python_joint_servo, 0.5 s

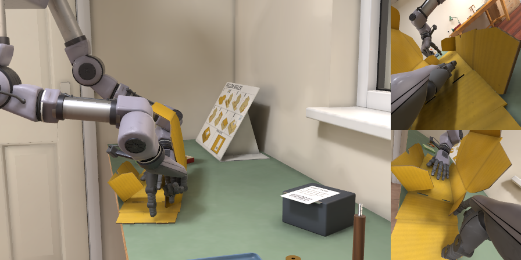R joints -8 2 91 37 -62 -65, 379 -185 830, 3 4 -100, 59 80 5, 51, tips 15 2 125, 25 91 126, 5 44 75, -11 40 66, -27 38 60. L joints 15 2 48 54 -78 -117, 367 133 764, -1 -24 -97, 11 97 -24, 30, tips 56 -104 74, 30 -143 97, 5 -154 101, -20 -144 98, -44 -121 87. Torso joints 724. Base. Camera 366 -1242 1180, 8 98 -16, 100 -9 -1
right.servo_j([-0.136, 0.027, 1.589, 0.649, -1.083, -1.132])
right.gripper.move(0.051)
right.move_thumb(0.015, 0.002, 0.125)
right.move_index(0.025, 0.091, 0.126)
right.move_middle(0.005, 0.044, 0.075)
right.move_ring(-0.011, 0.040, 0.066)
right.move_little(-0.027, 0.038, 0.060)
left.servo_j([0.258, 0.032, 0.836, 0.938, -1.356, -2.036])
left.gripper.move(0.030)
left.move_thumb(0.056, -0.104, 0.074)
left.move_index(0.030, -0.143, 0.097)
left.move_middle(0.005, -0.154, 0.101)
left.move_ring(-0.020, -0.144, 0.098)
left.move_little(-0.044, -0.121, 0.087)
torso.move(0.724)
base.move(0.000, 0.000, 0.000)

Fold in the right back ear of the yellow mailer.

right.servo_j([-0.251, -0.078, 1.679, 0.713, -0.934, -1.295])
right.move_index(0.025, 0.091, 0.125)
right.move_little(-0.027, 0.037, 0.060)
left.servo_j([0.242, 0.014, 0.850, 0.830, -1.302, -1.983])
left.gripper.move(0.014)
left.move_index(0.029, -0.132, 0.108)
left.move_middle(0.005, -0.125, 0.124)
left.move_ring(-0.019, -0.138, 0.104)
left.move_little(-0.044, -0.123, 0.084)
torso.move(0.723)
